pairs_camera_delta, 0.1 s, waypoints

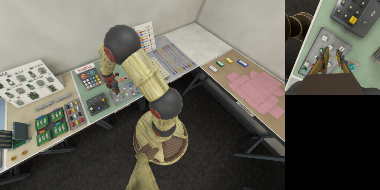R -246 -30 916, -1 46 89, -89 -40 20, 26. Camera 882, 0 -45 -89

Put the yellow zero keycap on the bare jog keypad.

position x=+33 y=-17 z=+24 rotation rx=+0.3 ry=+0.1 rz=-1.0
